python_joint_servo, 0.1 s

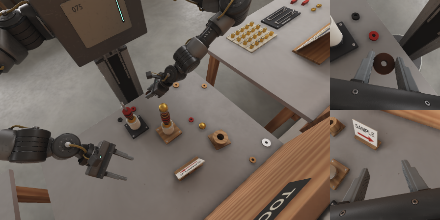R joints 83 55 -103 113 -28 -19 -87, 581 -223 188, 53 47 -70, 67 -75 0, 59. L joints 86 23 -122 117 -29 13 -135, 296 34 122, -48 -51 -71, -72 69 0, 38. Torso joints 747. Base. Camera 788 -123 756, -48 22 -85, 57 81 -11
right.servo_j([1.453, 0.952, -1.804, 1.967, -0.483, -0.324, -1.520])
right.gripper.move(0.059)
left.servo_j([1.495, 0.402, -2.126, 2.047, -0.512, 0.233, -2.350])
left.gripper.move(0.038)
torso.move(0.747)
base.move(0.000, 0.000, 0.000)

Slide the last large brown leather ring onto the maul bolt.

right.servo_j([1.459, 0.953, -1.802, 1.971, -0.491, -0.323, -1.513])
left.servo_j([1.578, 0.420, -2.031, 2.131, -0.478, 0.150, -2.074])
left.gripper.move(0.028)
torso.move(0.744)
